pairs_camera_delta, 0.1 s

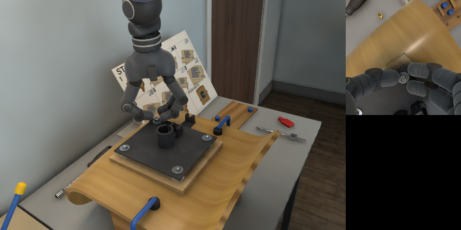R -40 6 721, 7 84 54, 97 -18 14, 11, tips 0 -18 158, 15 16 160, -15 16 160. Base. Camera 625, -7 -84 -54

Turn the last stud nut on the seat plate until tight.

position x=-3 y=+1 z=-1 rotation rx=-2.4 ry=-21.4 rz=-13.7 grip=+1 thumb thumb_x=+0 thumb_y=-1 thumb_z=+1 index index_x=+0 index_y=+0 index_z=-1 middle middle_x=+0 middle_y=+0 middle_z=+0 | base forward=+0 left=+0 turn_left=+0.0
